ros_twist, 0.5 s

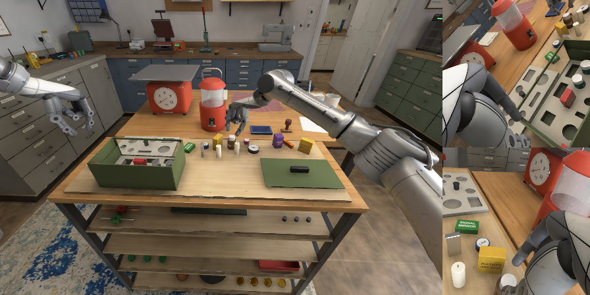R 755 -11 935, -24 25 -94, 71 71 1, 17, tips 15 27 134, 16 74 135, 7 47 81, -11 43 72. L 560 407 1045, 0 0 -100, -88 47 0, 10, tips 15 -32 134, 16 -70 136, 7 -47 80, -11 -44 71. Base. Head 3 36. Camera 143 6 1301, 81 4 -59, 5 -100 0

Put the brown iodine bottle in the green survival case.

right_twist: {linear: {x: 0.001, y: 0.001, z: -0.048}, angular: {x: 0.00, y: 0.00, z: 0.00}}
right_gripper: {position: 0.017}
right_thumb: {thumb_x: 0.000, thumb_y: 0.000, thumb_z: 0.000}
right_index: {index_x: 0.000, index_y: 0.000, index_z: 0.000}
right_middle: {middle_x: 0.000, middle_y: 0.000, middle_z: 0.000}
right_ring: {ring_x: 0.000, ring_y: 0.000, ring_z: 0.000}
left_twist: {linear: {x: 0.000, y: 0.000, z: 0.000}, angular: {x: 0.00, y: 0.00, z: 0.00}}
left_gripper: {position: 0.009}
left_thumb: {thumb_x: 0.000, thumb_y: 0.000, thumb_z: 0.000}
left_index: {index_x: 0.000, index_y: 0.000, index_z: 0.000}
left_middle: {middle_x: 0.000, middle_y: 0.000, middle_z: 0.000}
left_ring: {ring_x: 0.000, ring_y: 0.000, ring_z: 0.000}
cmd_vel: {linear: {x: 0.000, y: 0.000}, angular: {z: 0.000}}
head: {pan: 0.00, tilt: 0.00}
